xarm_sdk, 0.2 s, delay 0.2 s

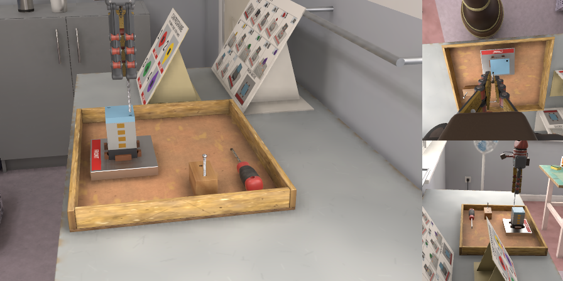R 508 163 212, -1 0 -100, -11 99 0, 8. Base. Camera 616 -842 494, 5 92 -40, 100 -5 0
arm.set_servo_cartesian([507.9, 163.1, 211.8, 179.9, -0.4, -173.7])
arm.set_gripper_position(50)
base.move(0.0, 0.0, 0.0)

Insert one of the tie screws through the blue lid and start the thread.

arm.set_servo_cartesian([508.1, 163.5, 201.7, 180.0, -0.4, -173.7])
arm.set_gripper_position(2)
base.move(0.1, 0.2, 0.0)
